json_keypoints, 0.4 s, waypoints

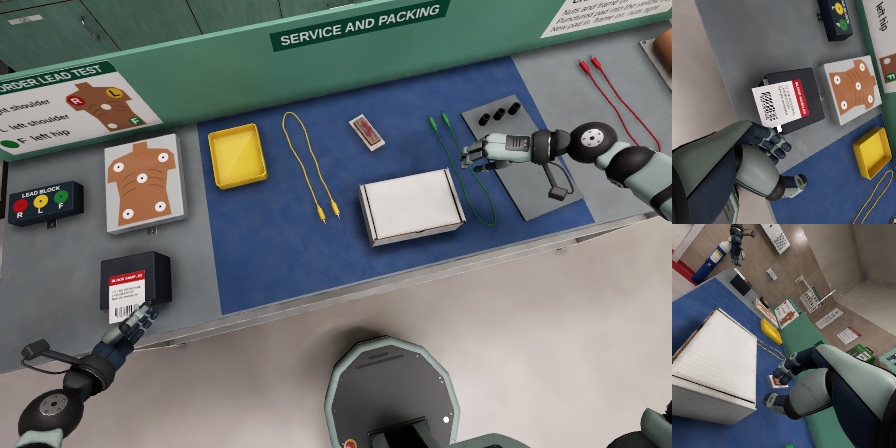R 599 -239 148, 16 33 -93, 43 82 37, 20, tips 13 23 104, 20 56 105, 5 56 105, -8 34 55. L 469 475 141, 68 -69 -26, -15 -47 87, 34, tips 12 -16 104, 17 -63 105, 3 -62 105, -10 -63 102. Base. Camera 350 111 779, 29 -5 -95, -24 -97 -2
{"right": {"points": [579.7, -278.3, 259.9, 590.6, -255.4, 141.0, 607.9, -222.4, 155.6], "thumb": [12.5, 23.1, 104.4], "index": [19.9, 55.6, 105.3], "middle": [5.3, 55.8, 104.8], "ring": [-8.3, 33.9, 55.5]}, "left": {"points": [387.2, 557.2, 172.2, 464.9, 462.2, 164.5, 472.8, 487.7, 117.6], "thumb": [12.3, -16.0, 104.1], "index": [17.3, -62.7, 104.9], "middle": [3.1, -62.3, 104.9], "ring": [-10.0, -62.7, 102.3]}, "base": [0.0, 0.0, 0.000]}

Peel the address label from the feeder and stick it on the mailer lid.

{"right": {"points": [579.2, -277.5, 260.4, 590.2, -254.5, 141.4, 607.4, -221.6, 156.1], "thumb": [13.0, 22.5, 104.1], "index": [19.9, 56.4, 105.3], "middle": [5.3, 56.1, 104.8], "ring": [-8.3, 33.9, 55.6]}, "left": {"points": [346.4, 638.6, 117.4, 441.0, 561.6, 133.9, 437.4, 564.6, 80.1], "thumb": [12.2, -16.0, 104.1], "index": [17.3, -62.8, 104.9], "middle": [3.3, -62.9, 104.7], "ring": [-10.1, -62.5, 102.3]}, "base": [0.0, 0.2, 0.000]}
